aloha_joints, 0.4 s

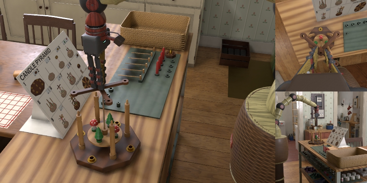R joints -14 24 20 69 0 68 23, 687 162 302, -2 0 -100, -16 -99 1, 23. Torso joints 310. Base. Camera 365 1044 907, 18 -80 -57, -97 -23 2
[-0.239, 0.421, 0.349, 1.201, 0.003, 1.183, 0.401, 0.17, 0.310, 0.000, 0.000, 0.000]

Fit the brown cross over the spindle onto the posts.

[-0.239, 0.425, 0.357, 1.207, 0.003, 1.165, 0.401, 0.00, 0.310, 0.000, 0.000, 0.000]
